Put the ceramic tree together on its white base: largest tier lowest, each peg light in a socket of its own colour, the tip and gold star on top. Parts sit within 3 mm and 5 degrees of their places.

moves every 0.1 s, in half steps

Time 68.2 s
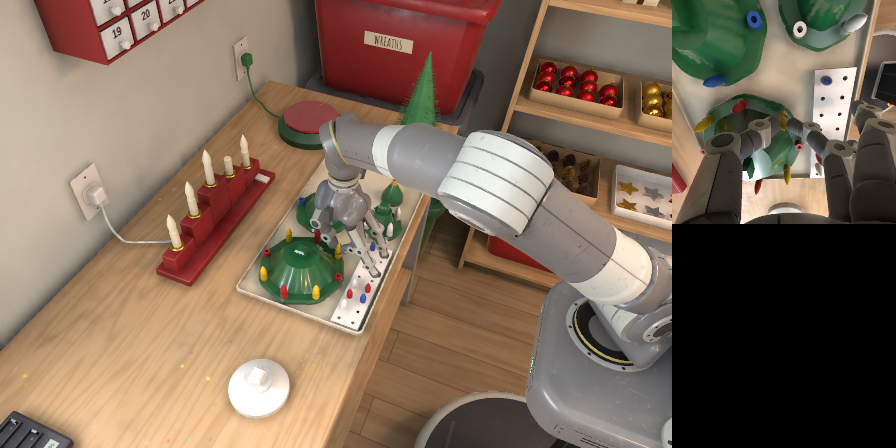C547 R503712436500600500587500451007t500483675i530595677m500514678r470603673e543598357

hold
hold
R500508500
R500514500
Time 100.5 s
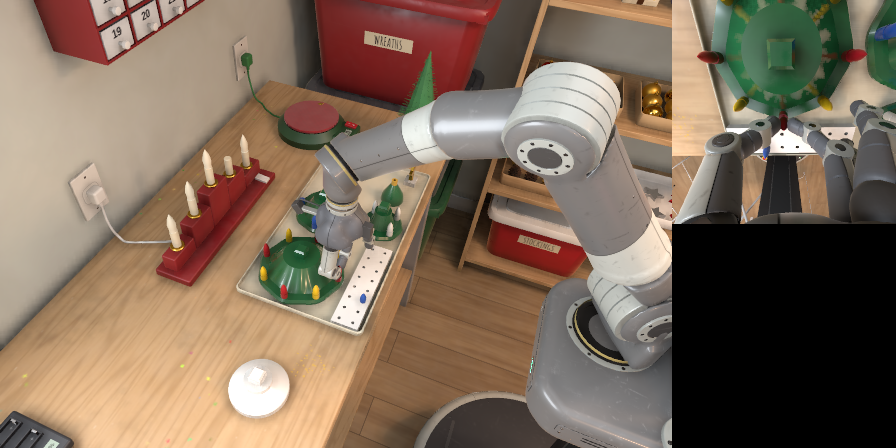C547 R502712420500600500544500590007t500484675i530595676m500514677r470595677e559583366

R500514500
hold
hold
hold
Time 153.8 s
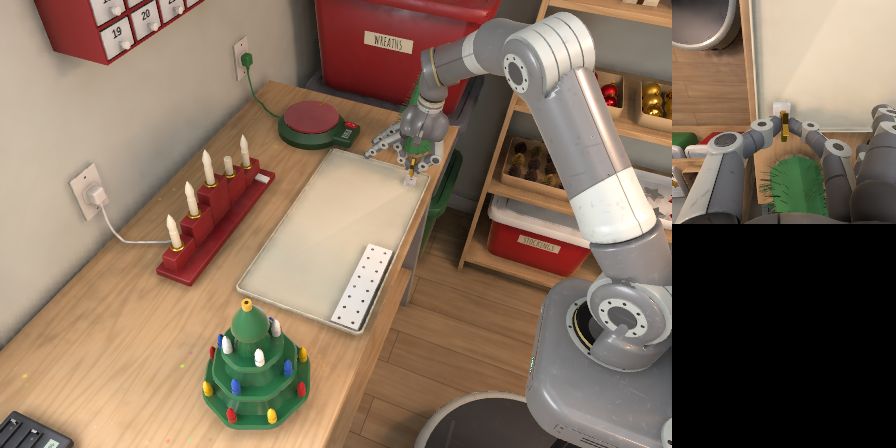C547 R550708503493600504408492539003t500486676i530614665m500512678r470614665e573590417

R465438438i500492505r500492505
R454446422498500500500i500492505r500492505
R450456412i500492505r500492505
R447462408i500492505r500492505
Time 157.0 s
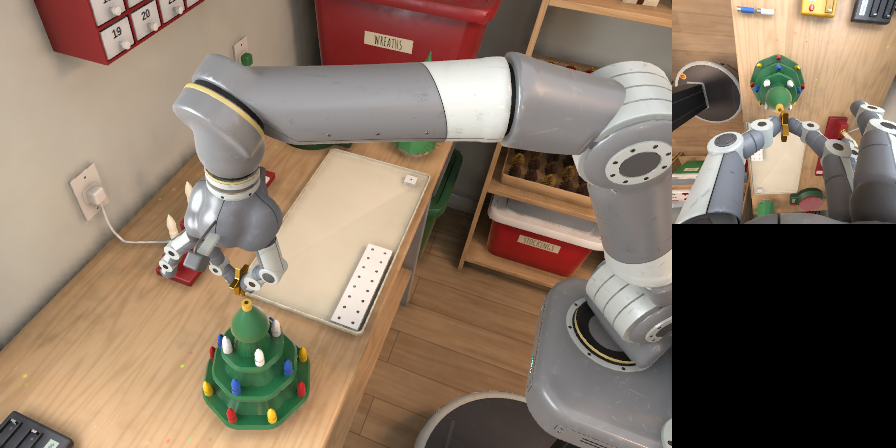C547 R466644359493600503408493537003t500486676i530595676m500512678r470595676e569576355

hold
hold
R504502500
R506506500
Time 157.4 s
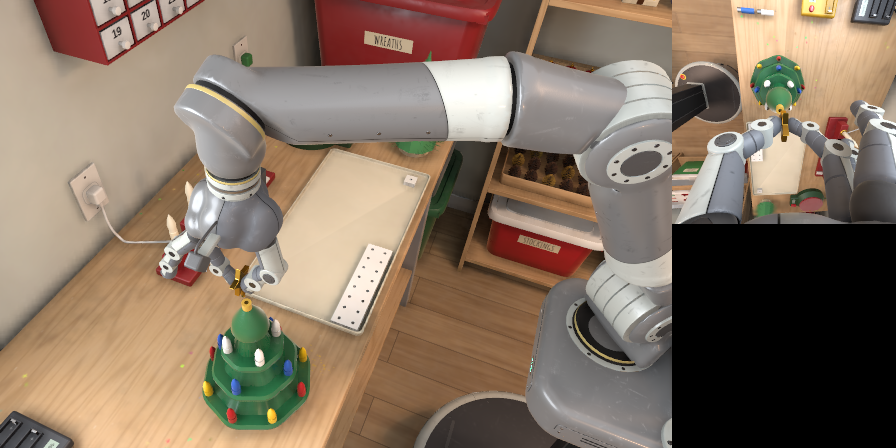C547 R466644359493600503408493537003t500486676i530595676m500512678r470595676e570576355

R504512502
R502518502
R500520500
R500516500
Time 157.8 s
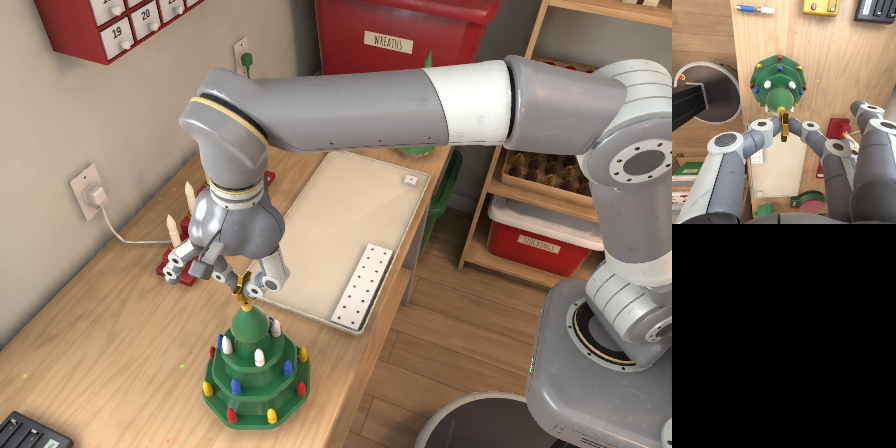C547 R466647359493600503408493537003t500486676i530595676m500512678r470595676e570576355

R500510500
hold
hold
hold
R500506500
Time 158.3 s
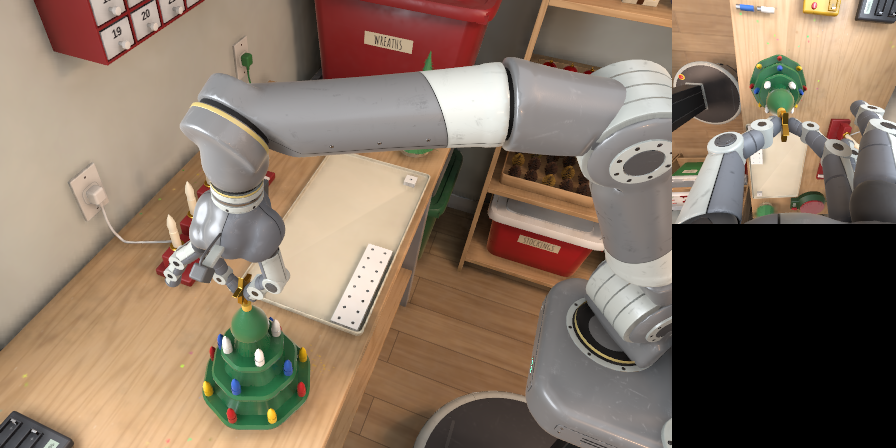C547 R466649359493600503408493537003t500486676i530595676m500512678r470595676e570576355

R500514500
R500512500
hold
hold
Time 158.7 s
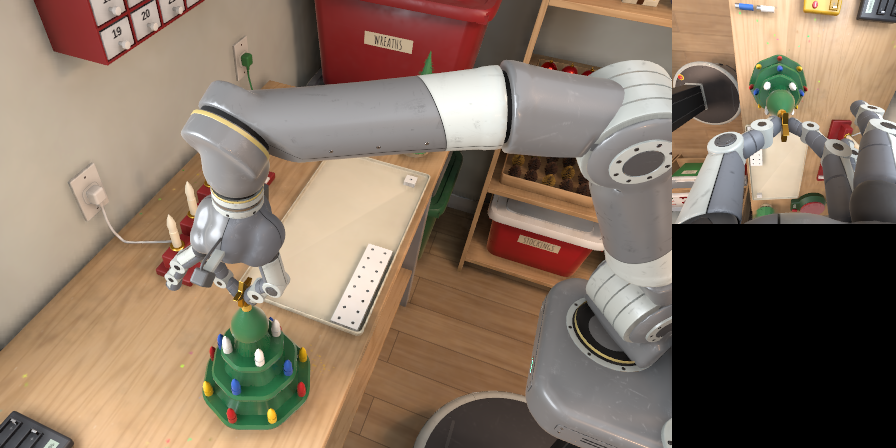C547 R466651359493600503408493537003t500486676i530595676m500512678r470595676e570576355

Rt500507497m500489496
R500498502t500502499m500496499
Rt500499500m500501500
R500496500t500498500m500502500
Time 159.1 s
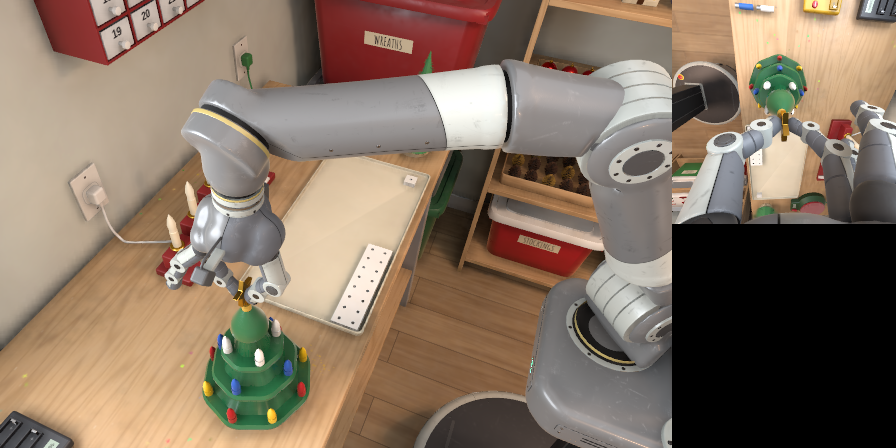C547 R466650359493600503408493537005t500485676i530595676m500513678r470595676e570576355

R500484500t500497500m500503500
R502468500t500496500m500504500
R514446501t500488500i500514493m500512500r500514493
R530432501t500481500i500517491m500519500r500520489
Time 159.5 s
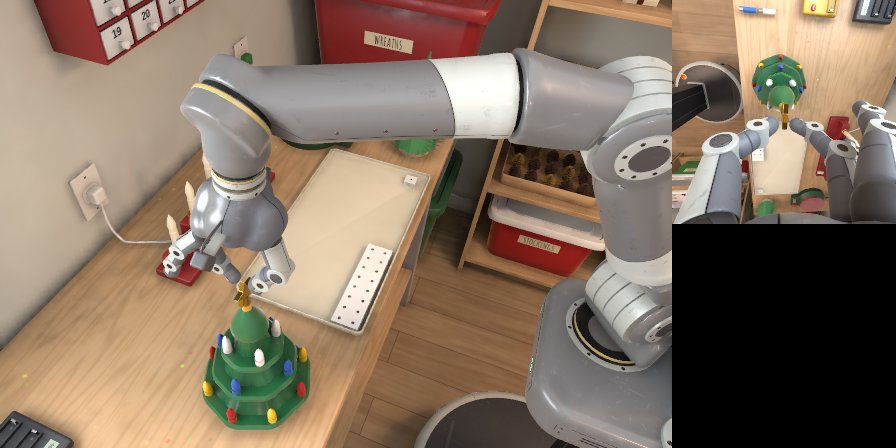C547 R468642359493600503408492537019t500478676i530601673m500521678r470601673e571575356

R560442501t500477500i500517490m500523500r500520488
R586468502t500482500i500515489r500516489
R600488501i500513490r500511491
R598496501i500510492r500508493
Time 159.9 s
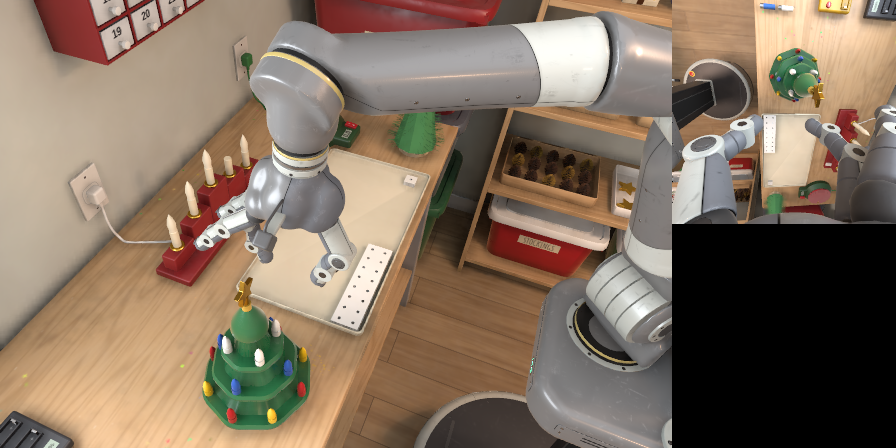C547 R487635359492600502408492537058t500459676i530620661m500540678r470621660e588568359

R576500500i500506495
R552500501r500505496
R524502501
Ri500501499
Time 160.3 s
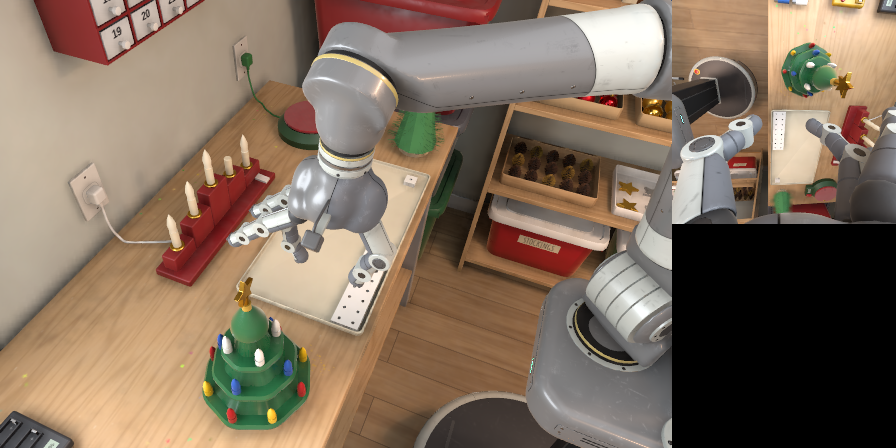C547 R497635359492600503408492537060t500457676i530624657m500541678r470624658e600565363

Rr500502498
R500500500
hold
hold
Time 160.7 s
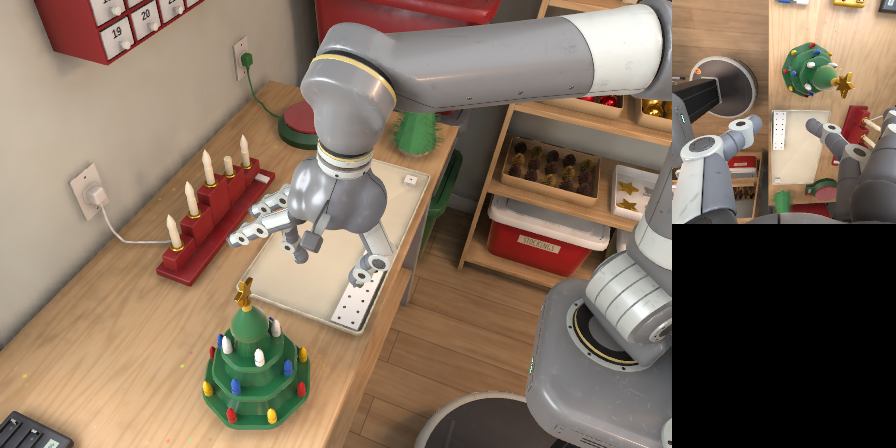C547 R497635359493600503408492537060t500457676i530624657m500541678r470625657e600565363

hold
hold
hold
hold
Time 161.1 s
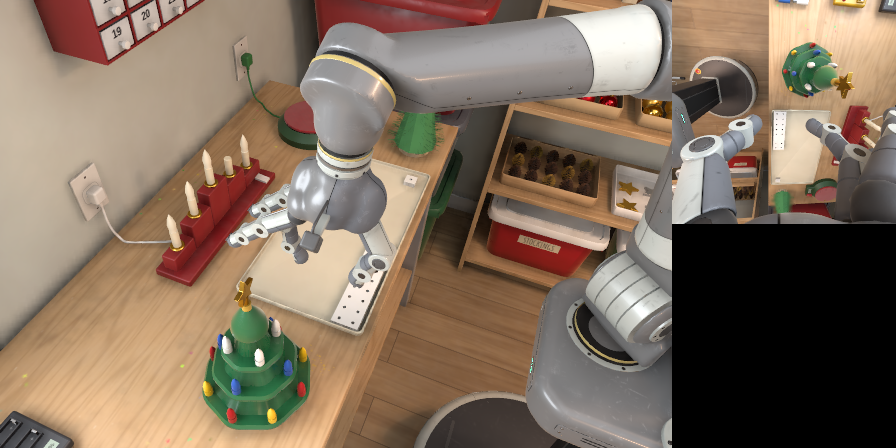C547 R496635359493600503408493537060t500457676i530624657m500541678r470625657e600565363

hold
hold
hold
hold
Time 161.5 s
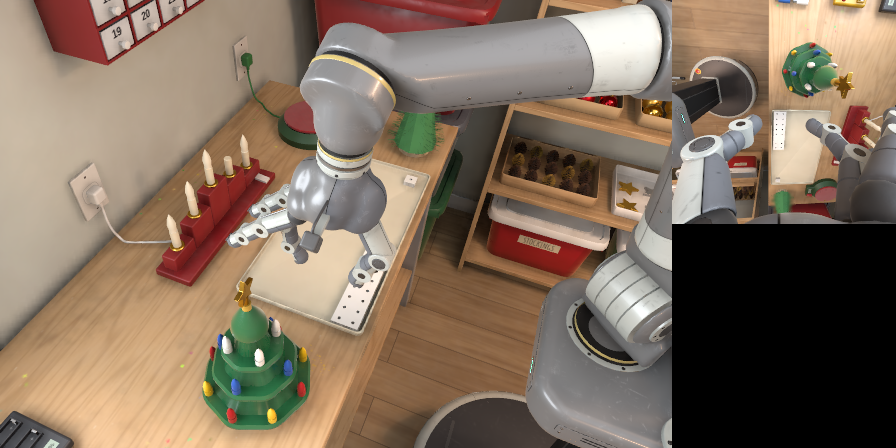C547 R496635359493600503408493537060t500457676i530624657m500541678r470625657e600565363

done
